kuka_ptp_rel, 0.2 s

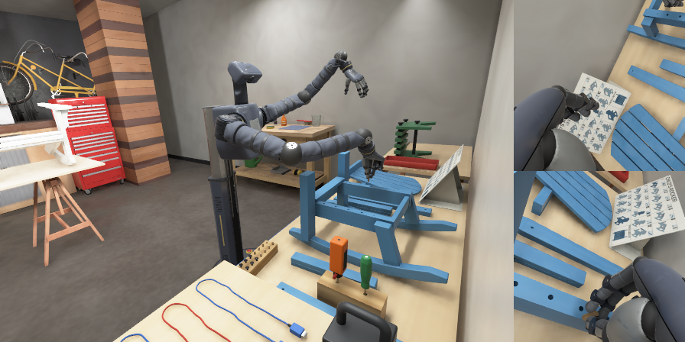R joints 72 17 -65 61 80 -64 -24, 670 -34 263, -1 0 -100, 51 86 -1, 0, tips 15 39 124, 23 55 125, 7 52 125, -10 40 64, -22 40 57. L joints 110 48 -64 65 84 -102 -28, 588 384 612, 4 30 -95, -76 63 17, 96, tips 15 12 123, 21 -106 124, 4 -106 125, -13 -107 122, -28 -104 102. Torso joints 719. Base. Camera 601 -1226 664, -36 88 -30, 93 35 -7

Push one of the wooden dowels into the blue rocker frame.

R: PTP_REL {A1 2.60, A2 -7.44, A3 1.76, A4 -16.63, A5 1.32, A6 1.26, A7 -7.47}
L: PTP_REL {A1 0.02, A2 0.00, A3 0.00, A4 0.10, A5 0.01, A6 -0.03, A7 0.09}
